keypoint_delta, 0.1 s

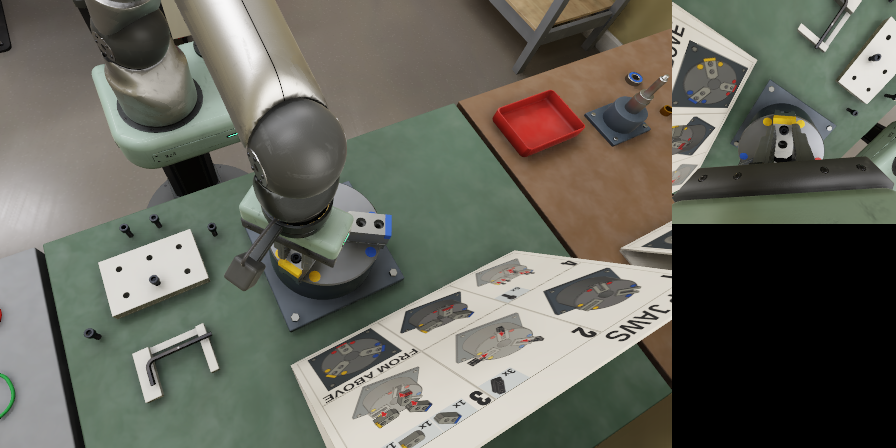R -8 483 192, 0 100 0, -91 0 41, 22. Base. Camera 618, 8 89 44, 100 -9 0

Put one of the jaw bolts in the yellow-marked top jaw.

R500496500 B500500500
